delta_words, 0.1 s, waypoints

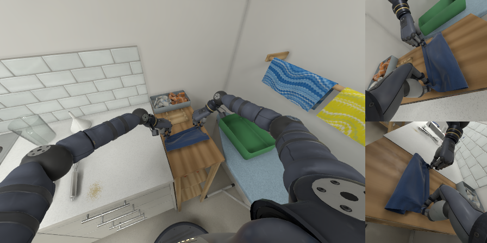R 95 582 520, 1 100 0, -99 1 -13, 0, tips 14 39 125, 17 51 125, 6 44 65, -10 42 57, -22 41 52. L -93 582 455, 0 100 -1, -82 -1 -57, 0, tips 13 -42 125, 21 -50 125, 7 -44 64, -10 -42 57, -22 -41 52. Base. Head -20 46. Camera 1511, 0 72 70, 100 0 0

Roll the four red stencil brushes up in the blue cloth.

R right 0 tipaway 0t501495499i499509500m500500505r500499505l501499504 L left 1 away 1 open 1t502508499i496490500m500501505r500501505l501502505 B500500501 E499500
